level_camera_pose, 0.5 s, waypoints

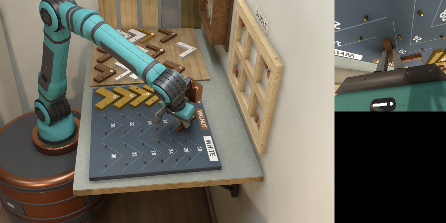R 61 909 1073, 23 92 30, -79 0 61, 15. Camera 946, 0 62 78, 100 0 0
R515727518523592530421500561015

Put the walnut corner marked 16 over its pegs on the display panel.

R515728518523592530421500562030
